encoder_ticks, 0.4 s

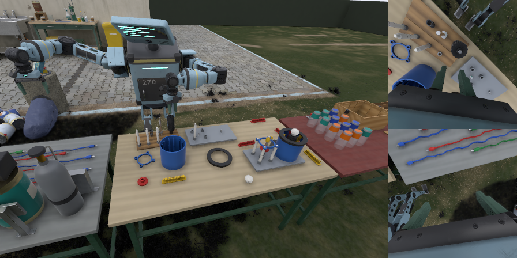R joints 67 119 -52 87 109 -90 -25, 223 -709 328, 0 0 -100, 0 -100 0, 110. L joints 113 28 -90 116 -87 90 -64, 395 77 226, -1 0 -100, -48 88 0, 30. Torso joints 459. Base. Camera 1403 -49 833, -78 21 -59, 23 97 4
2810,3401,1461,3042,3291,1024,1766,110,3334,2369,1022,3363,1063,3072,1324,30,459,0,0,2048

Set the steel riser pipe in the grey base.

2810,3401,1461,3043,3291,1024,1767,110,3303,2229,1002,3340,1025,3047,1440,30,459,0,0,2048
